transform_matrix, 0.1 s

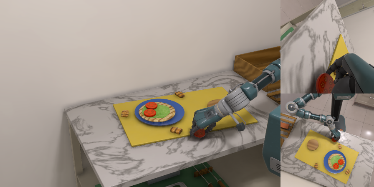R 465 -78 25, 41 -22 -88, 48 88 1, 33, tips 15 14 124, 15 80 126, 6 44 69, -10 41 62, -22 40 56. Base. Camera -252 973 920, 62 -61 -49, -71 -70 -1
matrix: -0.776 0.476 0.414 0.465 0.424 0.880 -0.216 -0.078 -0.467 0.008 -0.884 0.025; gripper: 0.033; thumb: 0.015 0.014 0.124; index: 0.015 0.080 0.126; middle: 0.006 0.044 0.069; ring: -0.010 0.041 0.062; little: -0.022 0.040 0.056
base: 0.000 0.000 0.000

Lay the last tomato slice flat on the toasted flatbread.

matrix: -0.776 0.476 0.414 0.481 0.424 0.879 -0.216 -0.087 -0.467 0.008 -0.884 0.051; gripper: 0.030; thumb: 0.015 0.017 0.124; index: 0.015 0.078 0.126; middle: 0.006 0.044 0.070; ring: -0.010 0.041 0.063; little: -0.021 0.040 0.057
